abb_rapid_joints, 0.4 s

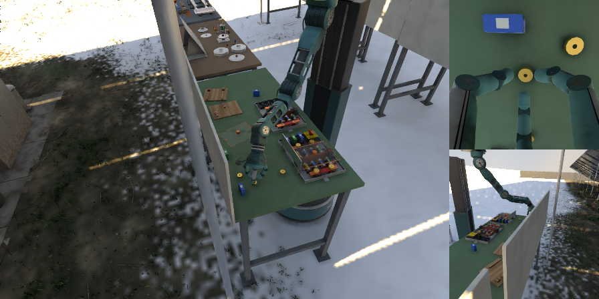R joints -10 32 49 28 -39 134, 623 130 900, 15 1 -99, -77 -63 -13, 34, tips 0 -26 152, 22 13 152, -22 13 152. Torso joints 834. Base. Camera 1190 734 1890, -41 -60 -69, -77 63 -9
MoveAbsJ [-10.3,31.6,49.0,28.4,-39.3,133.9], vmax, fine, tool0;
g_MoveTo 34.4;
Set_thumb [0.0,-25.6,152.4];
Set_index [22.1,12.8,151.9];
Set_middle [-22.0,12.7,152.1];
Set_torso [834.4];
Set_base [0.0,0.0,0.0];

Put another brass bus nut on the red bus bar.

MoveAbsJ [-10.2,32.8,43.6,31.5,-35.6,130.2], vmax, fine, tool0;
g_MoveTo 34.5;
Set_thumb [0.0,-25.3,152.5];
Set_index [22.0,13.1,151.9];
Set_middle [-21.4,12.1,152.2];
